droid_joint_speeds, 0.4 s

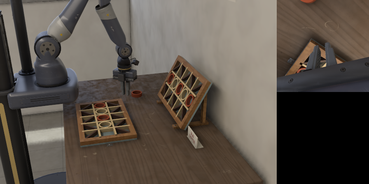R joints 0 47 111 -1 22 -52, 406 2 69, 0 -1 -100, 80 -60 1, 14. Torso joints 587. Base. Camera 133 -1520 755, 20 89 -41, 97 -23 -2

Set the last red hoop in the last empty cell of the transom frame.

[-0.43, 0.21, -0.55, 0.00, 0.34, 0.23, 0.87, 0.000, 0.000, 0.000, 0.000]
